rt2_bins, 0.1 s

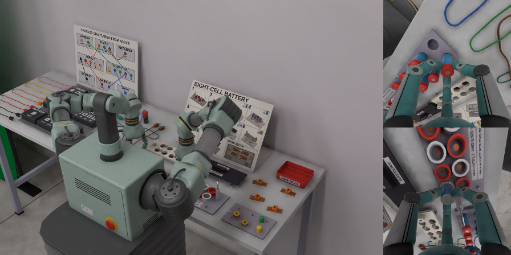R 467 64 65, 1 -1 -100, -71 71 -1, 24, tips 0 -20 146, 17 10 146, -17 10 147. L 442 327 76, 0 0 -100, 26 97 0, 20, tips 0 19 146, 16 -9 146, -15 -9 146. Base. Camera -717 -860 1263, 67 51 -55, 59 -81 -3

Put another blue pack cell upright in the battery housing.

0 128 128 132 128 128 128 199 128 125 128 130 130 128 125 130 128 129 125 144 128 128 125 245 128 127 128 128 128 128 129 128 127 128 128 128
